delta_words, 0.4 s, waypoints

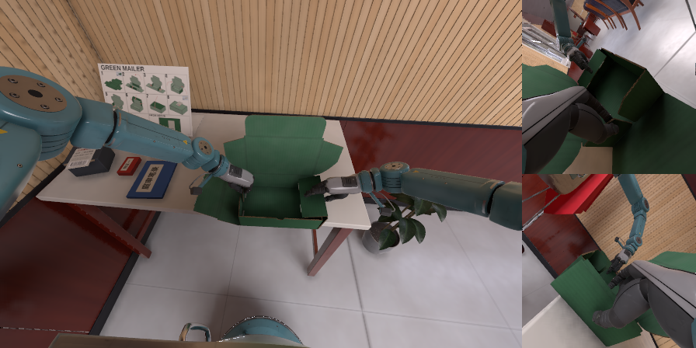R 183 519 353, -46 87 18, -89 -46 -3, 33, tips 15 17 125, 14 85 125, 6 45 70. L -59 527 386, 1 98 22, -100 0 5, 0, tips 15 -41 123, 17 -51 125, 6 -45 63. Base. Head 3 49. Camera 1359, 0 75 66, 100 0 0

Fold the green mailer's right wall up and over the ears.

R right 3 down 13 near 2 tipnear 1 tipright 2 close 15t500500500i501491500m500499501 L right 1 down 2 tipaway 0t508463478i509536476m500500500 B500500500 E500500
